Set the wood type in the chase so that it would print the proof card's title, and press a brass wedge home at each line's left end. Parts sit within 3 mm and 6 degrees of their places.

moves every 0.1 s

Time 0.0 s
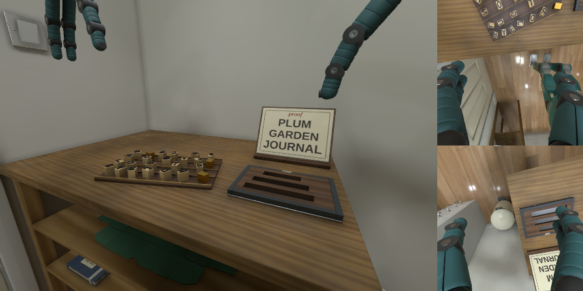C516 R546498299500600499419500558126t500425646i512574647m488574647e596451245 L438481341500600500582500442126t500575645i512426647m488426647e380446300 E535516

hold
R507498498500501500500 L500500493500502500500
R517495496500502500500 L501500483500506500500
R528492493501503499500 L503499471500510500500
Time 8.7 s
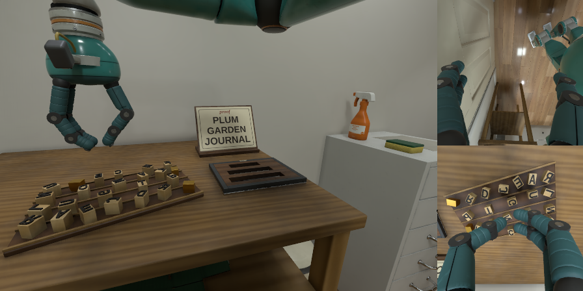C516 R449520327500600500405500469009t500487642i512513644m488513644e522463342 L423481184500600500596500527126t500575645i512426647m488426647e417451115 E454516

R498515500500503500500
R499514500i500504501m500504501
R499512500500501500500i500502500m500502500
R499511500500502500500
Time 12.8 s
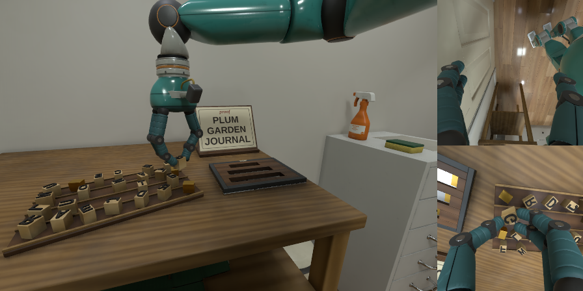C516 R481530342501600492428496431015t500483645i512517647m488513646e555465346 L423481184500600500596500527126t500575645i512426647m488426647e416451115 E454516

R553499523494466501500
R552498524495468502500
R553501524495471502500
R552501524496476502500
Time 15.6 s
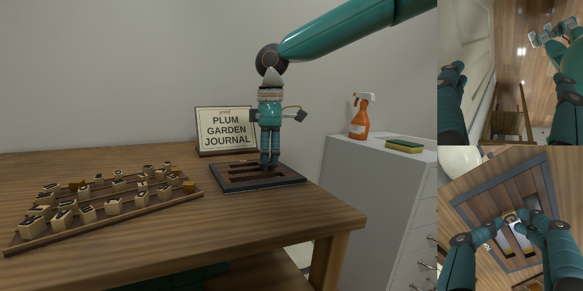C516 R529542363502600497488497401014t500483645i512517647m488513646e589454333 L423481184500600500596500527126t500575645i512426647m488426647e417451115 E454516

Ri500496499
Rt500501500i500499500
Rt500499500i500501500m500501500
Rt500498500i500502500m500503500
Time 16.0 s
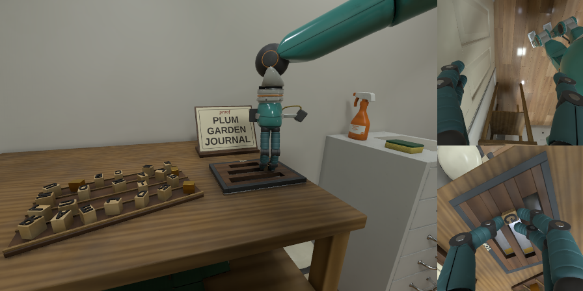C516 R529542363502600497488497401016t500482645i512518647m488513646e589454333 L423481184500600500596500527126t500575645i512426647m488426647e417451115 E454516

Rt500496500i500503500m500504500
Rt500496500i500503500m500504500
hold
hold
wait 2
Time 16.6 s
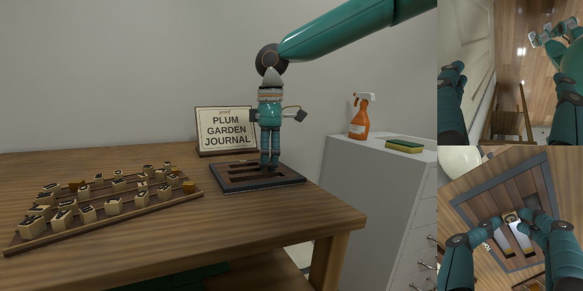C516 R529542363502600497488497401024t500478645i512521647m488517646e589454333 L423481184500600500596500527126t500575645i512426647m488426647e417451115 E454516

R500498500
R499491500
R497483499500502500500m500502500
R490479497500508500500i500500499m500503500
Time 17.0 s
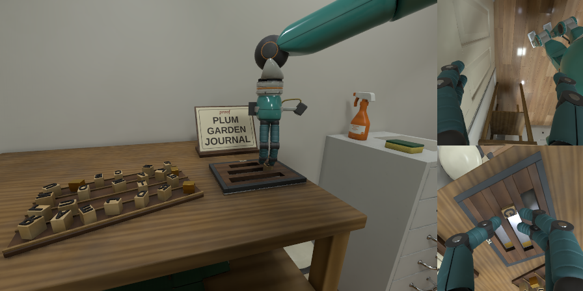C516 R528537362502600497486497401024t500478645i512521647m488518646e589453332 L423481184500600500596500527126t500575645i512426647m488426647e417451115 E454516

R482481496500515500500m500503501
R468486493501524499500
R456492490501533499500e474514517
R453495489501542500500e469514518
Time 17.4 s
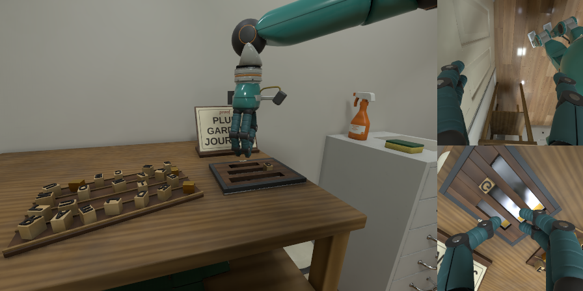C516 R513532359502600498447499415026t500478645i512521646m488521647e582456336 L423481184500600500596500527126t500575645i512426647m488426647e417451115 E454516

R455497489501548500500e469514516
R460498490501550499500e468511514
R463498491501551500500e471510511
R465498492501551500500e472509509
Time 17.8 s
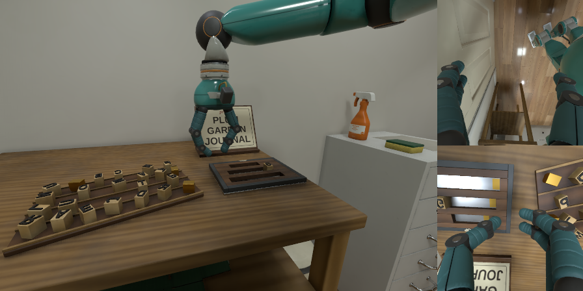C516 R495530355501600499403501474026t500478645i512521646m488521647e569461343 L423481184499600500596501527126t500575645i512426647m488426647e417451115 E454516

R465499492500551500500
R462499491501551500500
R460499490501550501500
R454500489501548501500
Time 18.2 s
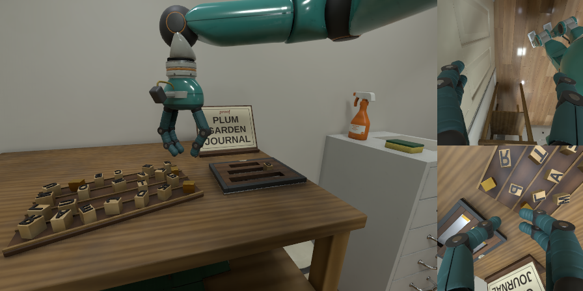C516 R478530351501600499412501547026t500478645i512521646m488521647e554465346 L423481184500600500596501527126t500575645i512426647m488426647e417451115 E454516

R451500489501545501500e453507501
R456504489500535500500e458505499
R466507492500524501500
R480513495500514501500
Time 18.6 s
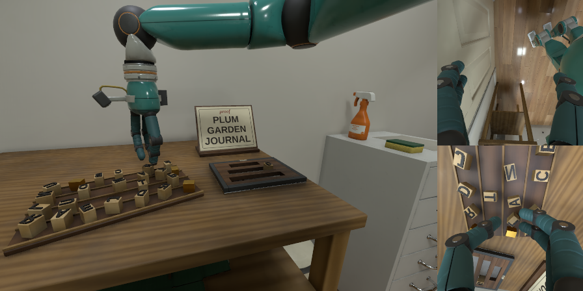C516 R461532347500600500442501582026t500478645i512521646m488521647e536469346 L423481184500600500596500527126t500575645i512426647m488426647e417451116 E454516

R490512498501507501500
R497510499
hold
hold
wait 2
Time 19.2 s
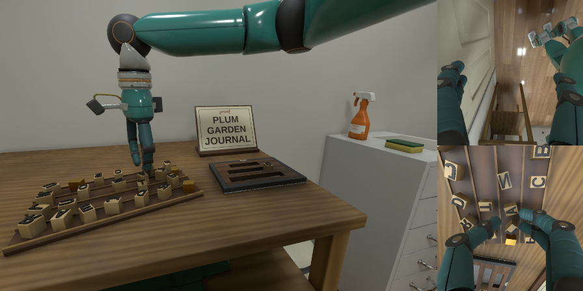C516 R459535346500600500445500584026t500478645i512521646m488521647e533471345 L423481184500600500596500527126t500575645i512426647m488426647e416451115 E454516

R500504500
R500509500499499500500
R500512500
R500510500
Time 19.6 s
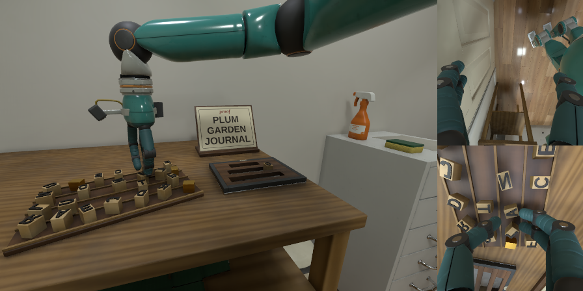C516 R459539346500600499445501583026t500478645i512521646m488521647e533472345 L423481184500600500596500527126t500575645i512426647m488426647e416451115 E454516

R499507500
R500505500
R500504499
R500504499
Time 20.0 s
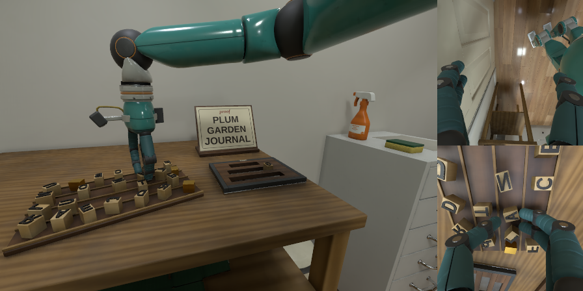C516 R459541346500600499445501583026t500478645i512521646m488521647e533474345 L423481184500600500596500527126t500575645i512426647m488426647e416451115 E454516

hold
hold
hold
Rt500504500i500495500m500495500
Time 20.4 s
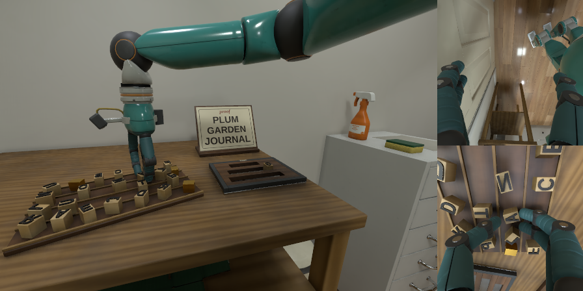C516 R459542346500600499445501583026t500478645i512521646m488521647e533474345 L423481184500600500596500527126t500575645i512426647m488426647e416451115 E454516

hold
Rt500504500m500495500
Rt500501500i500499500m500499500
Rt500504499i500497499m500497499
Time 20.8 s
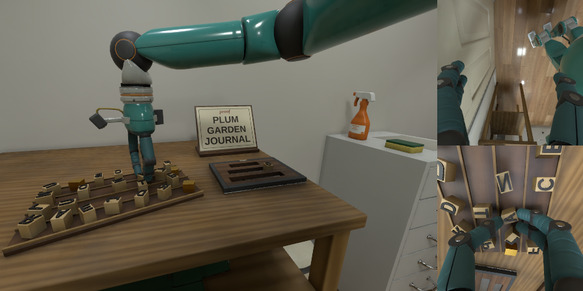C516 R459542346500600499445501583018t500482645i512517647m488516647e533474345 L423481184500600500596500527126t500575645i512426647m488426647e416451115 E454516

hold
Rt500504499i500496499m500497499
hold
R500495501
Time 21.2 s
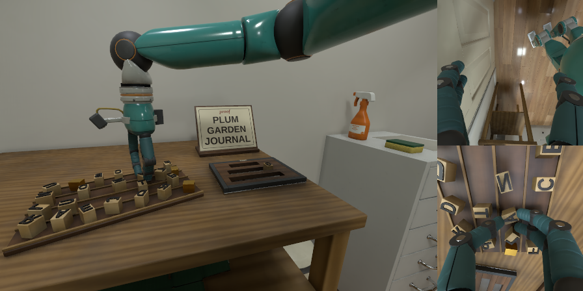C516 R459541346500600499445501583015t500483645i512517647m488513646e533474345 L423481184500600500596500527126t500575645i512426647m488426647e416451115 E454516

R501486501i500495499m500499500
R505479501500496500500t500503499
R512477502499489500500
R522481506499480500500
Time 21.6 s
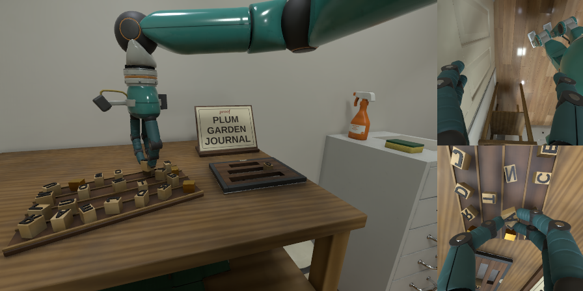C516 R463533347500600499435501576014t500483645i512517647m488513646e536470346 L423481184500600500596500527126t500575645i512426647m488426647e417451115 E454516

R535489509498470500500
R542495510497461500500
R542498510496454500500e537490499
R539500510496450501500
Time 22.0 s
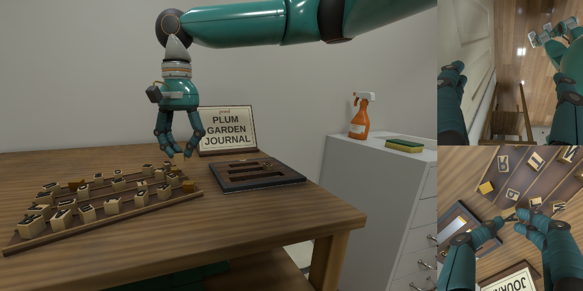C516 R480530351501600494403502525014t500483645i512517647m488513646e551466346 L423481184500600500596500527126t500575645i512426647m488426647e416451115 E454516

R535500509496449502500
R532500508496449502500
R531500508495449503500
R533501508495449503500
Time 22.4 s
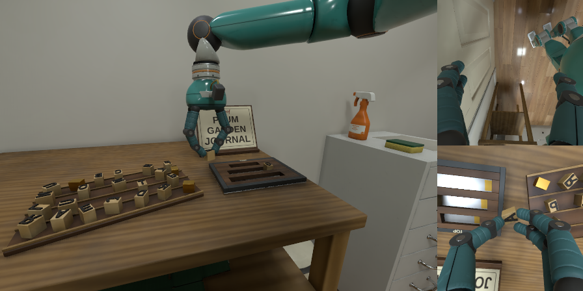C516 R495530355503599488413497451014t500483645i512517647m488513646e564464344 L423481184500600500596500527126t500575645i512426647m488426647e417451115 E454516

R535501509495449504500
R538501510495450505500e526488491
R543502511494451506500
R544503510495457506500
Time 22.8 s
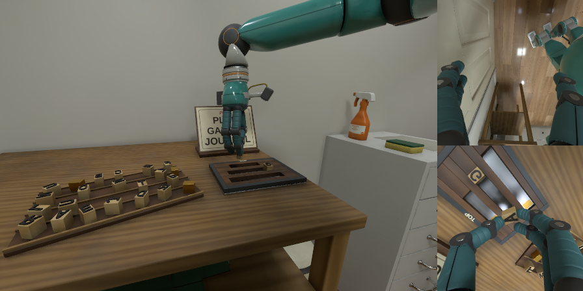C516 R512531359505598483468485406014t500483645i512517647m488513646e575461340 L423481184500600500596500527126t500575645i512426647m488426647e417451115 E454516

R539507509496468505500
R528510507498479503500
R515514504499488501500
R506513502500494500500
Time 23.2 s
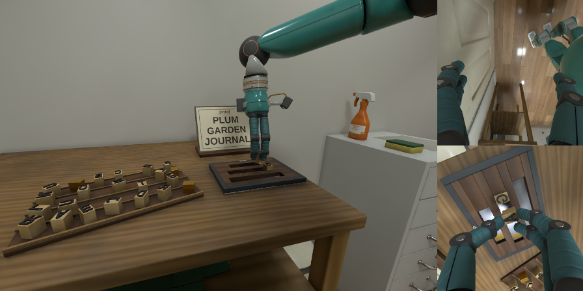C516 R523536361506598481496481402014t500483645i512517647m488513646e582459337 L423481184500600500596500527126t500575645i512426647m488426647e417451115 E454516

R502507501
hold
R500500499500500500500
hold
hold
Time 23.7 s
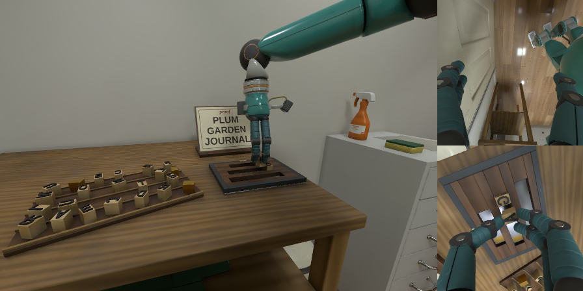C516 R523537361506598481497482402014t500483645i512517647m488513646e582459337 L423481184500600500596500527126t500575645i512426647m488426647e417451115 E454516

R500503501498502498500
R500507502496503497500
R499508502497502498500
R500506502
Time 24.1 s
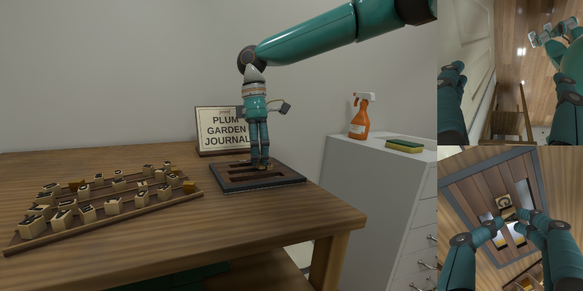C516 R523539362508597477494478403014t500483645i512517647m488513646e580461338 L423481184500600500596500527126t500575645i512426647m488426647e417451115 E454516

R500503502
R499501502501500500500
R500501500504500501500
R501501499508500502500
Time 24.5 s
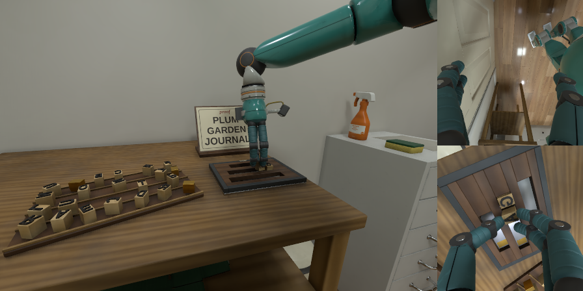C516 R523540362507598480493480402014t500483645i512517647m488513646e580461338 L423481184500600500596500527126t500575645i512426647m488426647e417451115 E454516

R503501499509500502500
R504502498509500503500
R504503498508500502500
R504503499506500502500i500494498m500499500
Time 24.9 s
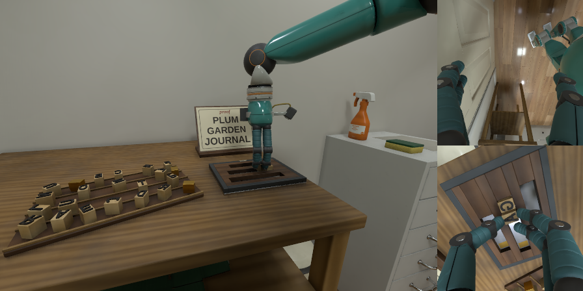C516 R524541362504600493494493400014t500483645i512517647m488513646e585458335 L423481184500600500596500527126t500575645i512426647m488426647e417451115 E454516

R502502499503500501500
hold
hold
hold
Rt500501500i500497499
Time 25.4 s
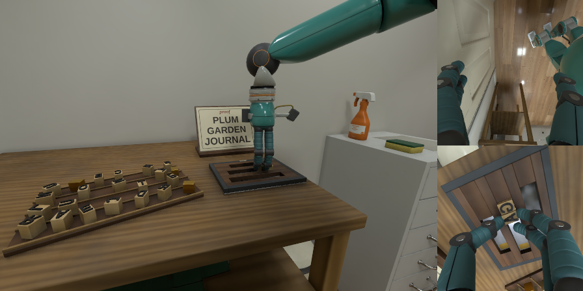C516 R525542362503600496494496400014t500483645i512517647m488512646e586457335 L423481184500600500596500527126t500575645i512426647m488426647e417451115 E454516

Rt500500501i500499500
Rt500498500i500502500m500502500
Rt500497500i500503500m500503500
Rt500496499i500504499m500505500
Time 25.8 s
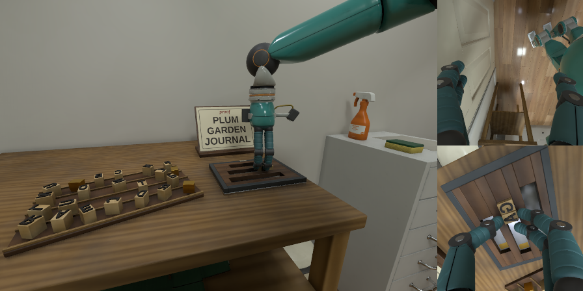C516 R525542362503600496494496400018t500481645i512519647m488514646e586457335 L423481184500600500596500527126t500575645i512426647m488426647e417451115 E454516

R500500500i500503500
Rt500497500
Rt500499500m500504500
Rm500504501
hold
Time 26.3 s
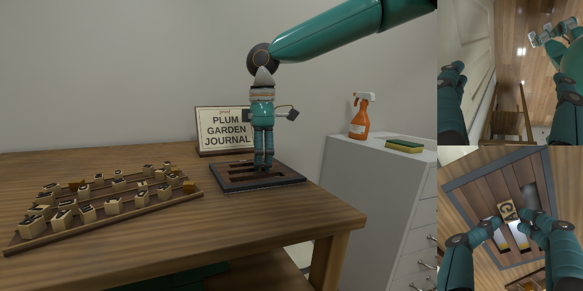C516 R525542362503600496494496400024t500478645i512521647m488519646e586457335 L423481184500600500596500527126t500575645i512426647m488426647e417451115 E454516

R499495500
R499487500m500501500
R495481497m500501500
R487480492500499500500
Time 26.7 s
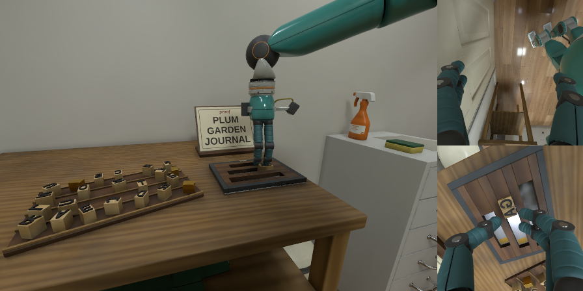C516 R524537361503600496494496400025t500478645i512521647m488520646e586455334 L423481184500600500596500527126t500575645i512426647m488426647e417451115 E454516

R476484485500498500500
R465490479
R456495474500498501500
R451496471501497501500e465517517
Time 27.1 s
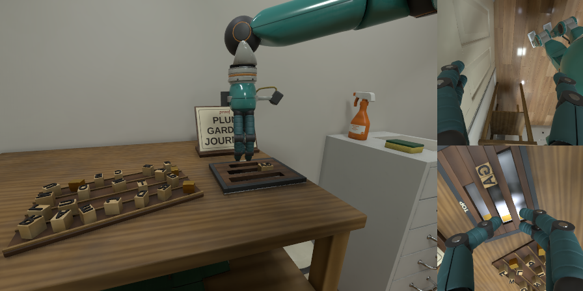C516 R510532353503600496497496400026t500478645i512521647m488521647e579459339 L423481184500600500596500527126t500575645i512426647m488426647e417451115 E454516

R449497469501496501500e461516516
R448498468500495501500e455516515
R449498469500495501500
R449500469501495500500
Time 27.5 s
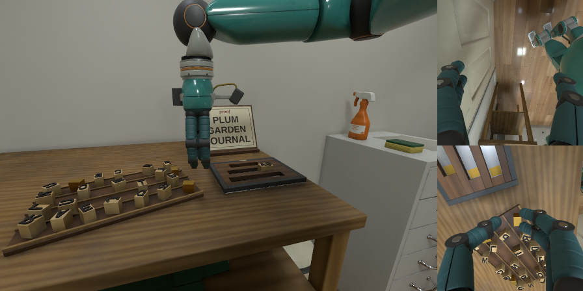C516 R487531339503600497504497400026t500478645i512522647m488521647e560466345 L423481184500600500596500527126t500575645i512426647m488426647e416451116 E454516

R448496470501494501500i500499500
R449498468501494501500
R450499469501495501500
R449500469500496501500e446506492
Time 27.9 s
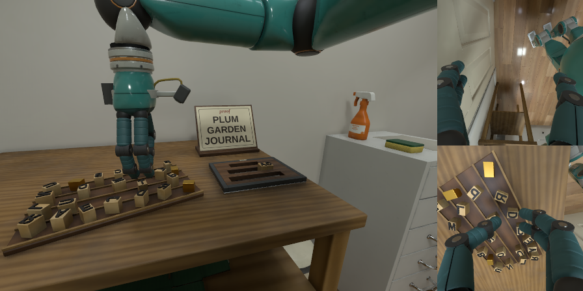C516 R465530325502600499512499401025t500478645i512521647m488521647e536472346 L423481184499600500596501527126t500575645i512426647m488426647e416451116 E454516

R449500469500496501500
R449500469501497501500
R454503472501498501500
R462506477500498501500
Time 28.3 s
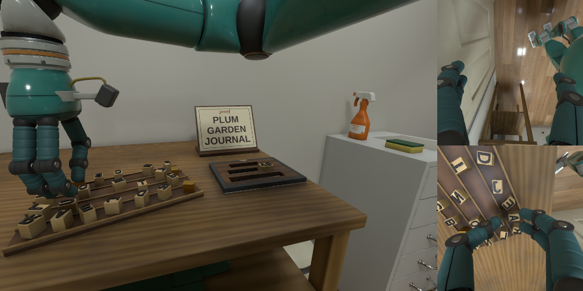C516 R443530312501600500517500401025t500478645i512521647m488521647e512474338 L423481184500600500596500527126t500575645i512426647m488426647e417451116 E454516

R474510484500498501500
R487513492
R495511497
hold
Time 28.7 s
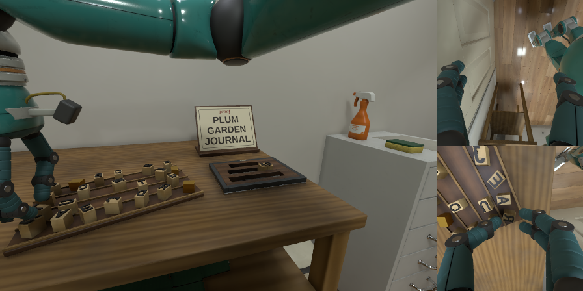C516 R435535308501600500518500402025t500478645i512521647m488521647e505477334 L423481184500600500596500527126t500575645i512426647m488426647e416451115 E454516

hold
hold
R501505501
R501510502501500500500
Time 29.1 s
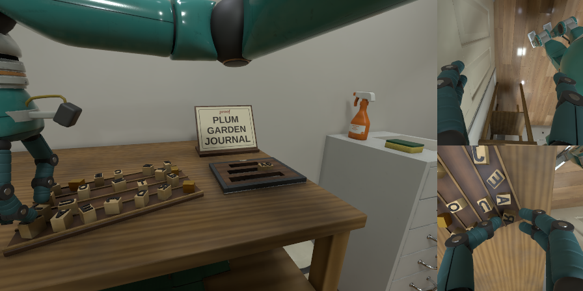C516 R435536308500600500518500402025t500478645i512521647m488521647e505478334 L423481184500600500596500527126t500575645i512426647m488426647e417451115 E454516

R501512502
R500511501
R500509500
R500507500
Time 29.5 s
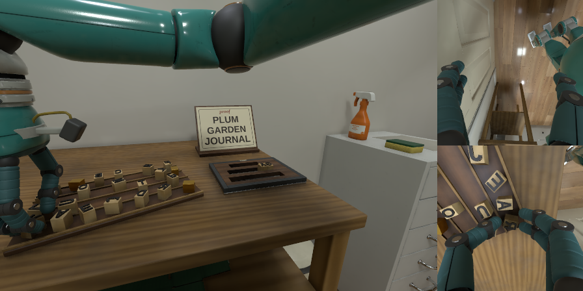C516 R436541308500600501518501402025t500478645i512521647m488521647e505480334 L423481184500600500596500527126t500575645i512426647m488426647e417451115 E454516

R500504500
hold
hold
Rt500503501i500495500m500496500
Rt500504501i500494500m500495500
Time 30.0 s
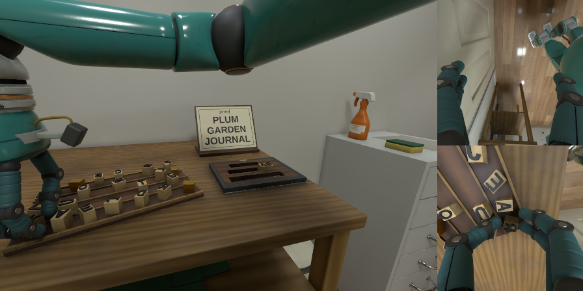C516 R436542308500600501518501402024t500479645i512520647m488520647e505481334 L423481184500600500596500527126t500575645i512426647m488426647e417451115 E454516

Rm500495500
Rt500502500i500498500m500499500
Rt500505498i500496499m500497499
hold
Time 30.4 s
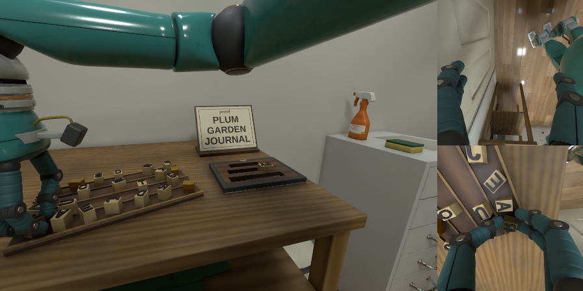C516 R436542308500600501518501402017t500482646i512515647m488517647e505481334 L423481184500600500596500527126t500575645i512426647m488426647e417451115 E454516

Ri500496499m500495499
hold
R500499500
R501491500
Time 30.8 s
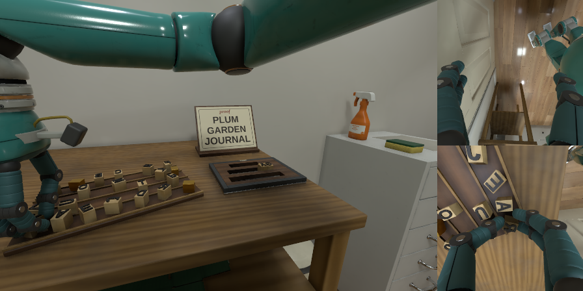C516 R436542308500600501518501402014t500483645i512511646m488517647e505481334 L423481184500600500596500527126t500575645i512426647m488426647e417451115 E454516

R502482501500501500500
R508477505500506501500e508485506
R517478510501513501500
R530485518501520501500
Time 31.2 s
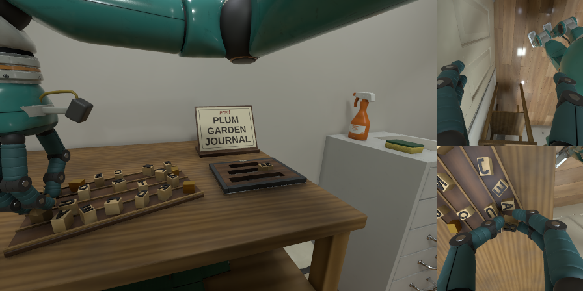C516 R440533311499600502509502400014t500483645i512511646m488517647e509476337 L423481184500600500596500527126t500575645i512426647m488426647e417451115 E454516

R541494525501527501500
R548497530501537501500
R551498530502545502500
R548499528502550503500m500494498e554491511
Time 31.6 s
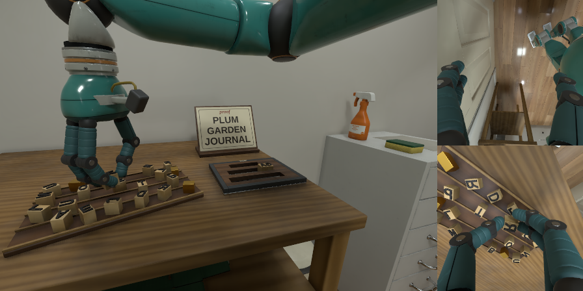C516 R459531323499600505457504410014t500483645i512511646m488517647e531474344 L423481184500600500596500527126t500575645i512426647m488426647e417451115 E454516

R544499526502553504500
R541500525501554505500
R539501524501553506500
R539500524501553506500
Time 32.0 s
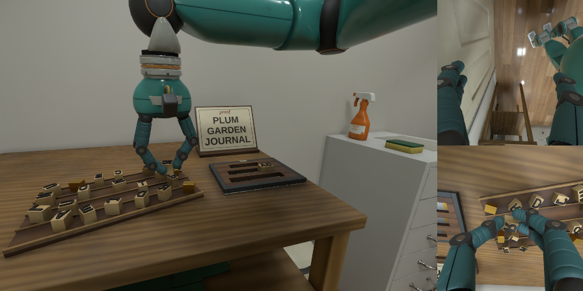C516 R478531334497599510405500468013t500483645i512511646m488517647e552471346 L423481184500600500596500527126t500575645i512426647m488426647e417451115 E454516

R541500524501553506500
R545500527501553507500e548480489
R548501529501552508500
R550501530501546507500
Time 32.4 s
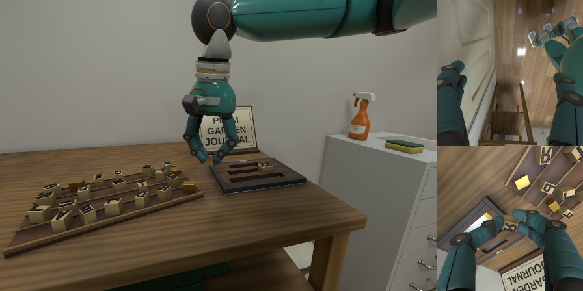C516 R497531346496599515411490545013t500483645i512511646m488517647e573463341 L423481184500600500596500527126t500575645i512426647m488426647e417451115 E454516

R550503530500539507500
R545505527500530506500
R536508521500520504500
R521512513500512502500
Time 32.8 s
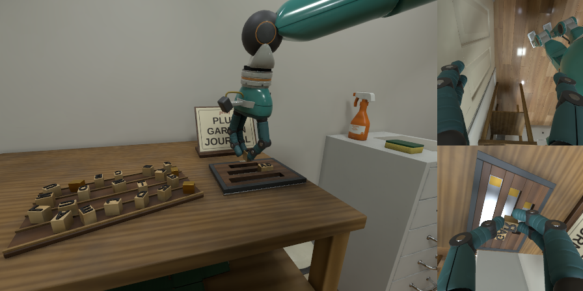C516 R516533357495598517443483580013t500483645i512511646m488517647e589453332 L423482184500600500596500527126t500575645i512426647m488426647e417451115 E454516

R509514506500506501500
R503510502
hold
hold
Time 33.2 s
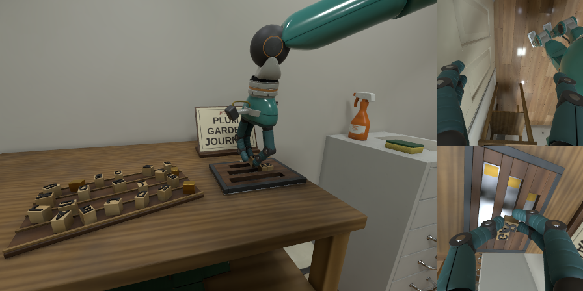C516 R519537358495598517447483583013t500483645i512511646m488517647e590453332 L423482184500600500596500527126t500575645i512426647m488426647e417451115 E454516

hold
R500504498504499499500
R500508497507498500500
R500508497
